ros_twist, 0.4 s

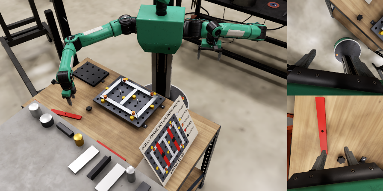R 652 -507 108, 0 0 -100, -100 -4 0, 52. L 382 333 331, 0 0 -100, 0 -100 0, 110. Base. Camera 1726 176 1411, -67 -13 -74, -16 99 -3

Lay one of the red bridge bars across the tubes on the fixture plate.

right_twist: {linear: {x: 0.100, y: -0.106, z: -0.035}, angular: {x: 0.00, y: -0.01, z: -0.38}}
right_gripper: {position: 0.052}
left_twist: {linear: {x: 0.000, y: 0.000, z: 0.000}, angular: {x: 0.00, y: 0.00, z: 0.00}}
left_gripper: {position: 0.110}
cmd_vel: {linear: {x: 0.000, y: 0.000}, angular: {z: 0.000}}
